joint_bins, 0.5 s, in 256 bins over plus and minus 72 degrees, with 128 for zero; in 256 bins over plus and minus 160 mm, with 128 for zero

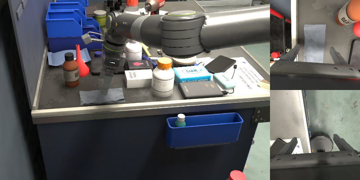R joints 60 -21 57 -5 -115 28, 596 65 992, 0 0 -100, 0 -100 0, 110. L joints -14 86 75 75 -71 74, 332 751 956, 0 25 -97, 100 -3 -1, 92. Torso joints 761. Camera -534 794 1496, 82 -14 -55, -15 -99 3

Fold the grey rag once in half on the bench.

128 128 128 128 128 128 255 132 114 130 101 128 138 202 128
